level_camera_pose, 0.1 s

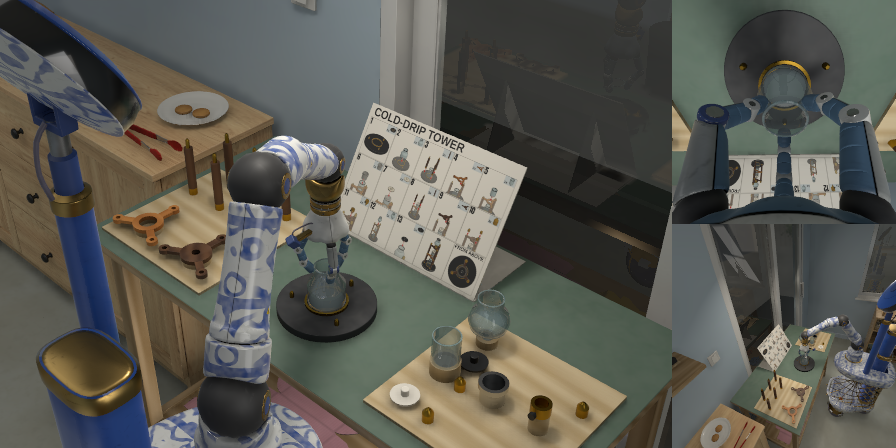R -36 1148 1488, -1 100 1, -27 -1 96, 45, tips 0 -28 146, 27 16 146, -27 16 146. Base. Camera 1256, -1 57 82, 100 1 0
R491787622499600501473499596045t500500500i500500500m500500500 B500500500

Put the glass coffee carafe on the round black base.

R491788622499600501473499596030t500522490i474485487m526483486
